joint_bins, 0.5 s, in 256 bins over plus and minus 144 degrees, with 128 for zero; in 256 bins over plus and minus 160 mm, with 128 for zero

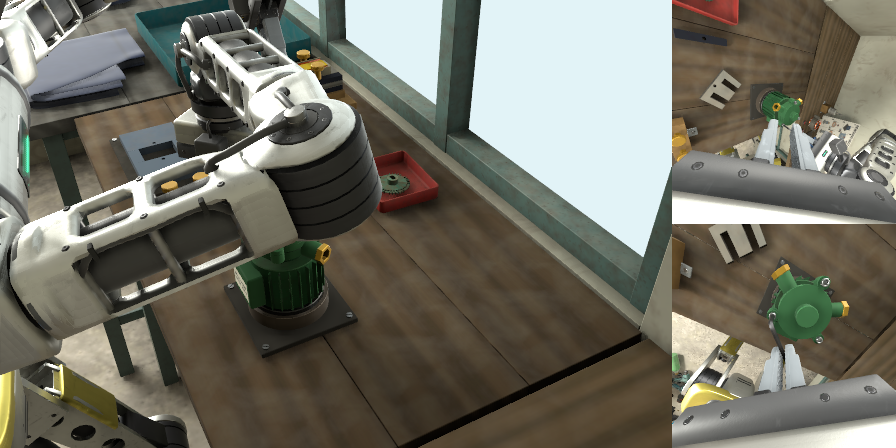R joints 105 9 -91 106 -74 90 49, 316 30 182, -2 -5 -100, 75 -67 2, 6. L joints 87 66 -69 97 129 -83 -145, 432 217 269, 0 -71 -71, 1 -71 71, 18. Torso joints 372. Base. Camera 214 -665 679, 25 76 -60, 94 -34 -3

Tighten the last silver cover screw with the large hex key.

128 128 128 128 128 128 129 0 128 128 128 128 128 128 128 43 128 128 128 128
